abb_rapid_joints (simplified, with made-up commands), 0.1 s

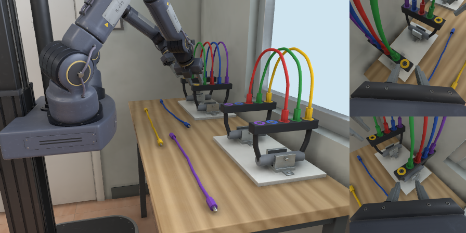R joints -34 48 -4 99 -25 4 -5, 523 128 171, 45 48 -75, 80 -58 11, 40. L joints 45 30 16 88 13 47 -103, 521 393 169, 40 -41 -82, -83 -54 -13, 40. Torso joints 503. Base. Camera 185 -989 376, 20 93 -30, 98 -22 -1
T_ROB_R: MoveAbsJ [-34.5,47.9,-3.7,98.7,-24.6,4.3,-4.7], v10, fine, tool0;
T_ROB_R: g_MoveTo 40.3;
T_ROB_L: MoveAbsJ [44.9,30.2,16.3,87.8,13.2,46.6,-103.0], v10, fine, tool0;
T_ROB_L: g_MoveTo 40.3;
Set_torso [503.3];
Set_base [0.0,0.0,0.0];

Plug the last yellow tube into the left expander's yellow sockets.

T_ROB_R: MoveAbsJ [-33.7,45.4,-2.4,101.1,-26.4,12.2,-7.3], v200, fine, tool0;
T_ROB_L: MoveAbsJ [38.5,26.4,11.7,93.6,4.2,43.5,-98.4], v300, fine, tool0;
Set_base [0.0,0.1,0.0];
